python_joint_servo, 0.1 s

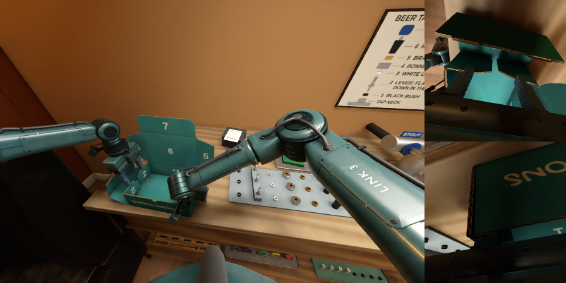R joints 93 -6 -120 92 64 -71 120, 436 64 20, 46 -8 -88, 19 98 1, 10. L joints 99 56 -113 93 100 -71 -67, 483 305 82, 1 -10 -99, 98 -18 3, 71. Torso joints 370. Base. Camera 112 -1 513, 81 0 -59, 0 -100 0
right.servo_j([1.624, -0.107, -2.086, 1.611, 1.123, -1.242, 2.090])
right.gripper.move(0.010)
left.servo_j([1.730, 0.980, -1.979, 1.616, 1.739, -1.231, -1.174])
left.gripper.move(0.071)
torso.move(0.370)
base.move(0.000, 0.000, 0.000)

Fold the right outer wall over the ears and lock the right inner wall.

right.servo_j([1.586, -0.122, -2.126, 1.577, 1.077, -1.222, 2.115])
right.gripper.move(0.009)
left.servo_j([1.708, 0.966, -1.986, 1.594, 1.743, -1.222, -1.185])
left.gripper.move(0.072)
torso.move(0.368)
